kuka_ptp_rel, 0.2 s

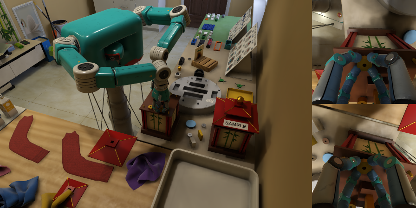R joints 88 39 -78 82 93 -85 -106, 515 -128 198, 1 0 -100, -97 23 -1, 19, tips 0 -17 123, 17 0 123, 0 16 122, -16 0 123. L joints 104 21 -92 85 -75 73 146, 424 -23 198, 0 0 -100, 42 91 0, 18, tips 0 16 122, 15 0 123, 0 -16 122, -17 0 122. Torso joints 447. Base. Camera 967 -697 872, -49 57 -66, 78 63 -2

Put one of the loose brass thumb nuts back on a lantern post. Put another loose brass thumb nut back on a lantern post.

R: PTP_REL {A1 0.81, A2 -0.35, A3 1.10, A4 -1.65, A5 0.78, A6 -1.49, A7 -10.38}
R: GRIP(4.6)
R: SET_index({index_x -1.1, index_y 0.0, index_z -0.8})
R: SET_middle({middle_x 0.0, middle_y -1.3, middle_z -0.4})
R: SET_ring({ring_x 1.8, ring_y 0.0, ring_z -0.8})
L: PTP_REL {A1 1.72, A2 0.76, A3 0.92, A4 2.40, A5 0.90, A6 0.32, A7 3.46}
L: GRIP(3.6)
L: SET_thumb({thumb_x 0.0, thumb_y 2.0, thumb_z 1.0})
L: SET_index({index_x 3.0, index_y 0.0, index_z 2.0})
L: SET_middle({middle_x 0.0, middle_y -3.0, middle_z 3.0})
L: SET_ring({ring_x -3.0, ring_y 0.0, ring_z 2.0})
